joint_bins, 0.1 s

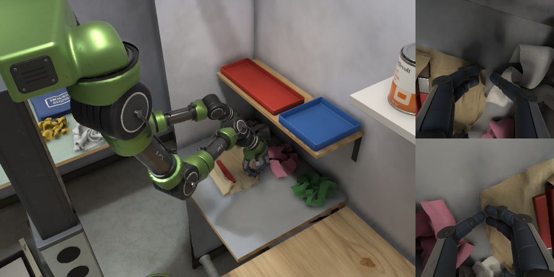R joints -29 18 66 -38 -60 -115, 587 -13 920, 5 0 -100, -91 41 -4, 0, tips 0 -8 142, 12 9 144, -12 8 145. L joints -5 10 76 -11 -44 -163, 609 187 918, 7 0 -100, 99 11 7, 17, tips 0 18 145, 12 -16 146, -12 -17 146. Torso joints 816. Base. Camera -50 -884 1997, 35 68 -64, 86 -50 -7

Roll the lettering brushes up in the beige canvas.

128 128 128 128 128 128 10 128 127 129 128 129 129 128 129 129 128 128 128 128 128 128 39 128 128 128 128 128 128 128 128 128 128 128 128 128
